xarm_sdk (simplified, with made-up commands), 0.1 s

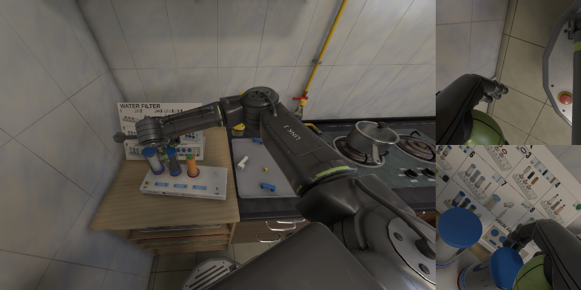R 546 -21 999, 0 -1 -100, 94 -35 0, 61, tips 15 8 125, 24 84 126, 6 84 126, -10 40 62, -22 40 56. L 28 257 487, -76 -24 -61, -39 -59 71, 96, tips 15 12 123, 21 -106 124, 4 -106 125, -13 -107 122, -28 -104 102. Base. Head -25 45. Camera 97 -33 1446, 64 -30 -71, -42 -91 0
right.set_servo_cartesian([546.3, -21.2, 998.9, 179.7, 0.8, 69.3])
right.set_gripper_position(537)
right.move_thumb(15.1, 8.4, 124.8)
right.move_index(24.3, 84.2, 125.5)
right.move_middle(6.3, 84.0, 125.8)
right.move_ring(-9.7, 40.1, 62.4)
right.move_little(-21.5, 39.6, 56.0)
left.set_servo_cartesian([28.2, 257.4, 486.9, 130.4, 20.6, -55.9])
left.set_gripper_position(850)
left.move_thumb(15.0, 12.1, 123.1)
left.move_index(21.1, -105.7, 124.2)
left.move_middle(4.0, -106.2, 125.3)
left.move_ring(-12.5, -106.9, 121.5)
left.move_little(-28.1, -104.4, 102.2)
base.move(0.0, 0.0, 0.0)
head.move(-25.0, 45.0)

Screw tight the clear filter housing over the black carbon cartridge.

right.set_servo_cartesian([545.6, -20.5, 998.5, 180.2, 0.7, 94.0])
right.set_gripper_position(524)
right.move_thumb(15.1, 10.2, 124.8)
right.move_index(24.4, 84.6, 125.5)
right.move_middle(6.3, 84.3, 125.9)
right.move_ring(-9.7, 40.2, 65.2)
right.move_little(-21.6, 39.8, 58.3)
left.set_servo_cartesian([28.0, 257.5, 486.6, 130.4, 20.7, -55.8])
base.move(0.1, 0.1, 0.0)
head.move(-24.9, 45.0)
